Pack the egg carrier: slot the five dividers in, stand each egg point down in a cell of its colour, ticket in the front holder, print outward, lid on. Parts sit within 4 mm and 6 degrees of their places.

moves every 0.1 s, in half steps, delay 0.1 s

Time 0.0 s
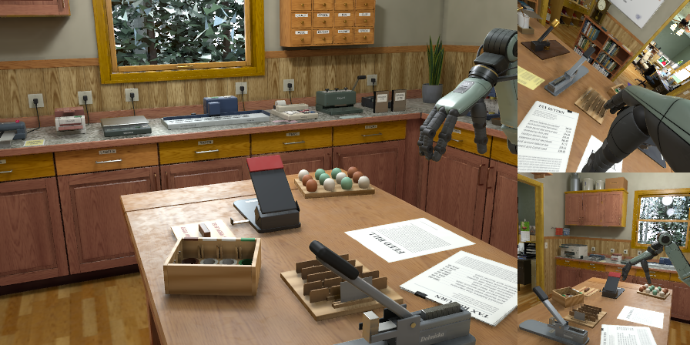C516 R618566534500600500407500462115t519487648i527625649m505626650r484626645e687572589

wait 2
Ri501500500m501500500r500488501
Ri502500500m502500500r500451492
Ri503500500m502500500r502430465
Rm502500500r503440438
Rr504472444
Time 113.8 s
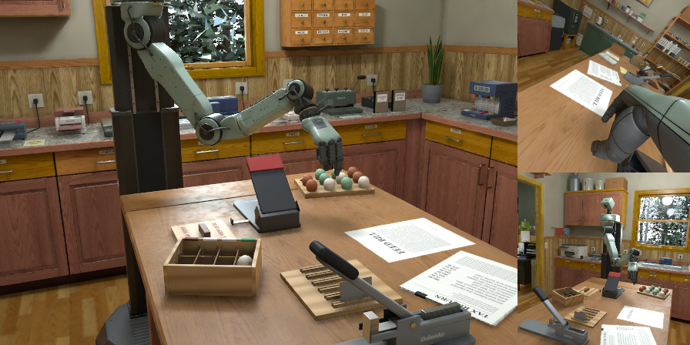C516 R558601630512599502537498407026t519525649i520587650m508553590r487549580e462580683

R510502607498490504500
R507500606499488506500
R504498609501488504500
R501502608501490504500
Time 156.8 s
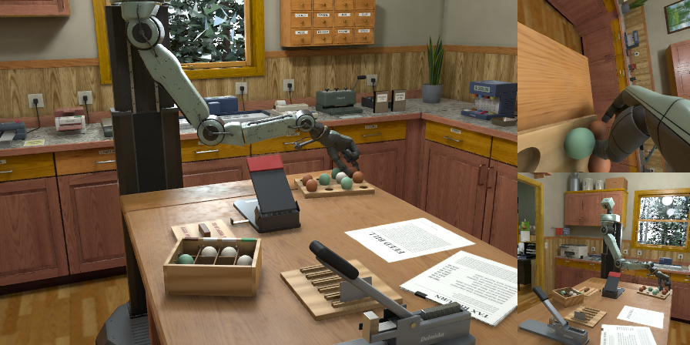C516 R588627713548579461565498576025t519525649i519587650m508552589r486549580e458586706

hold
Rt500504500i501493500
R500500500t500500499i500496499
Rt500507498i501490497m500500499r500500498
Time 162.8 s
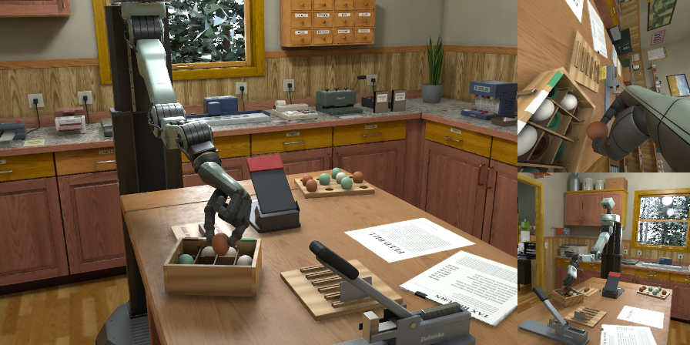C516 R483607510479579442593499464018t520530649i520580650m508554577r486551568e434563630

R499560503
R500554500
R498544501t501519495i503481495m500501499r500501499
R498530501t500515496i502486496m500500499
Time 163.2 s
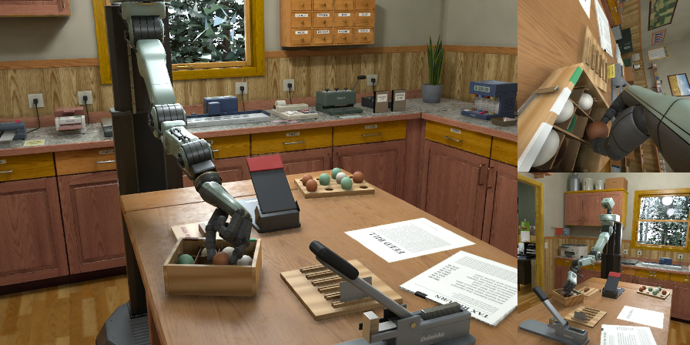C516 R483620510479579442593498464018t520530649i520580650m508554577r486551568e434563630

R501514502t500505499i501495499r501500500
R501502502500502500500t500499500i500501500m500499501r500499501
Rm500500501
R500500500t501499500
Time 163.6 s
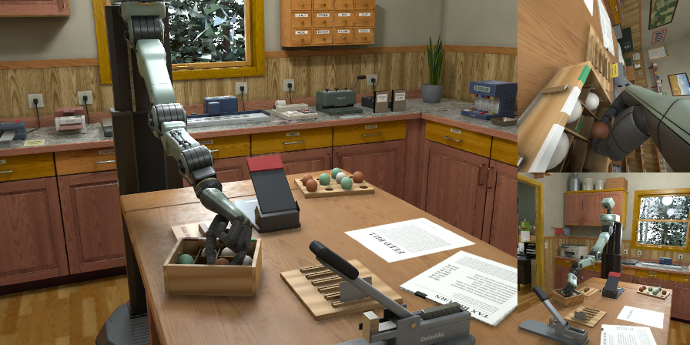C516 R483623510478579442593498463020t519529649i520582650m508553576r487551568e434563630

Ri500501500
Rt500497500i499502500
Ri500503500
R500500500t500499500m500499504r500499504
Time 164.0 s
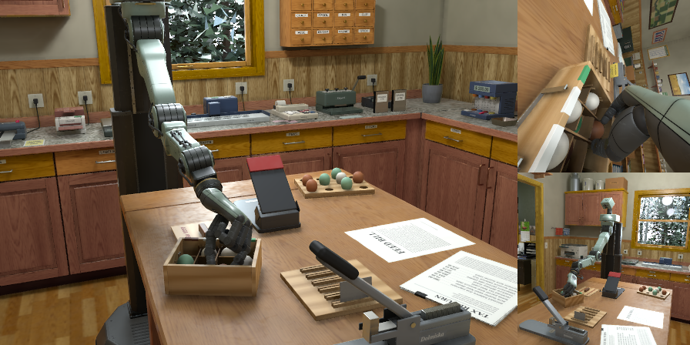C516 R483623510478579442593498463023t520527649i520584650m508554577r486551568e434563630

Rm500499508r500499506
Rt500501500m500498509r500499507
Rm500500507r500499506
Rm500500503r500499505
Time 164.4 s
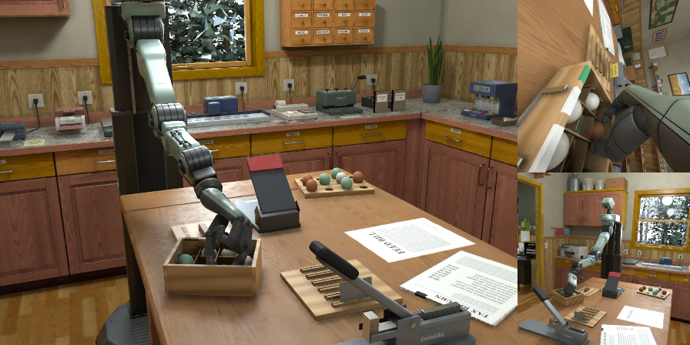C516 R483623510478579442593498463023t520527649i520586650m508552586r486549576e434563630

Rm500500503
Rm499500503r500500502
R500494500t499499500i499501500
R500468500t499498500i499502500
R502438503
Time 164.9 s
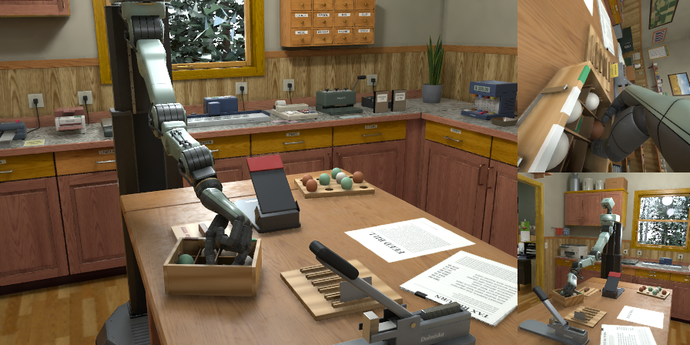C516 R483622510478579442593498463023t520527649i520586650m508552589r486549579e434563630

R515414514502498499500t500499500
R530406530503498498500
R554416550504498499500
R572436570
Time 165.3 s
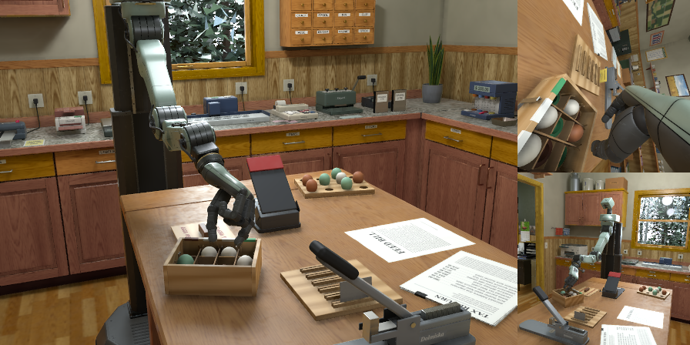C516 R486605513480579443593498464025t519525649i519587650m508552590r486549579e435565632

R583458582504500499500
R588472585
R587484588504498499500
R587494591
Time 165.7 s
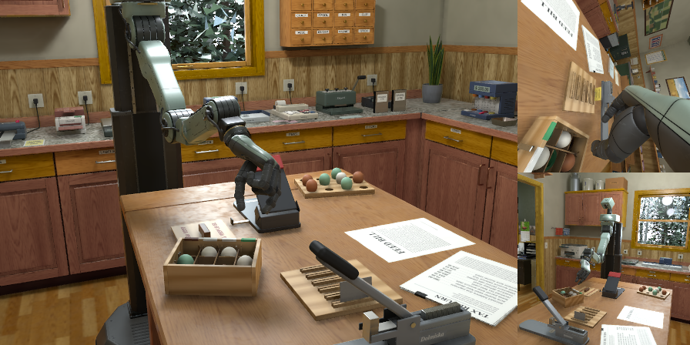C516 R503595530480581444593498464025t519525649i519587650m508552590r486549579e442569640

R585498592503498498500
R584500595
R582498594504498499500
R578500597
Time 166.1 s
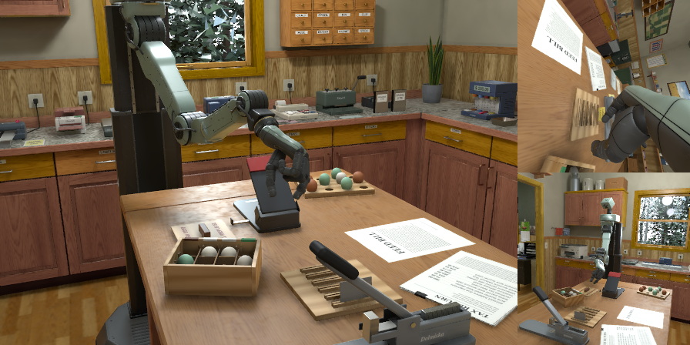C516 R522594550482582446594498466025t519525649i519587650m508552590r486549579e450573650

R575500599504500499500
R572500601504498499500
R568498603503498498500
R565500606503498498500
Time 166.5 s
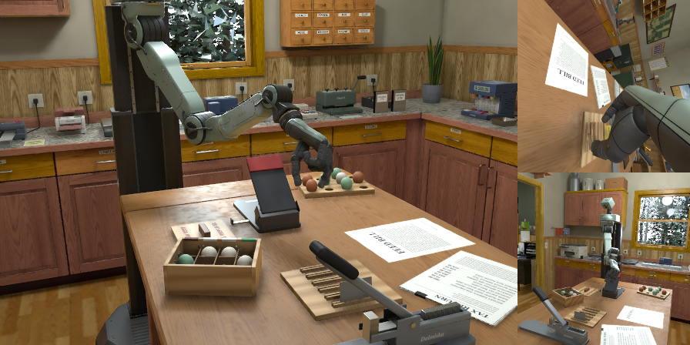C516 R538594572483584448594499467025t519525649i519587650m508552590r486549579e457575660

R559500607
R556498610504498499500
R552500612
R548500613504498499500
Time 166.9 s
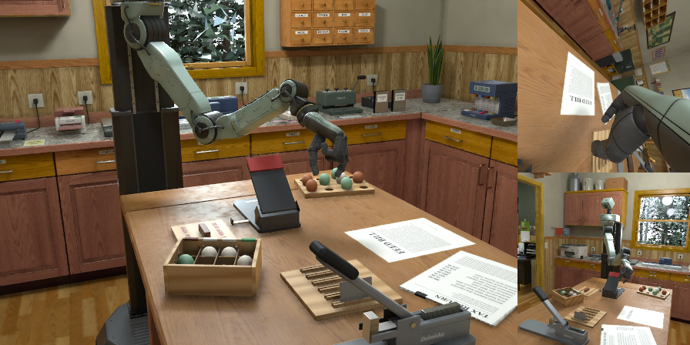C516 R552594596484585450595498468025t519525649i519587650m508552590r486549579e462576671

R543500616
R539500617504500499500
R535500619503498498500
R531498619503498498500
